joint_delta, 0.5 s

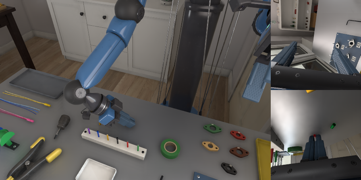R joints 22 20 47 34 -97 -133, 441 -227 18, -20 68 -71, -96 -28 0, 5. L joints -20 8 122 0 -75 94, 584 32 358, 77 -28 -58, -56 14 -81, 94. Torso joints 800. Camera 854 -123 557, -73 -15 -67, -21 98 0

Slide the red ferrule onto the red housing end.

R495485542494488511501
